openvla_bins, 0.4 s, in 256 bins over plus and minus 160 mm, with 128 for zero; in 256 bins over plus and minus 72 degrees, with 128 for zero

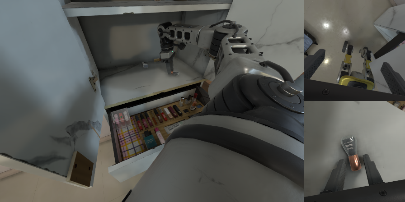R 113 -183 639, 23 76 61, -42 64 -65, 34. L -371 21 40, 1 70 72, 57 -59 57, 110. Base. Head -50 45. Camera 1313, 0 -71 -71

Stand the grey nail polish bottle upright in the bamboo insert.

128 130 130 129 128 128 31 128 128 128 128 128 128 255 128 128 128 128 128
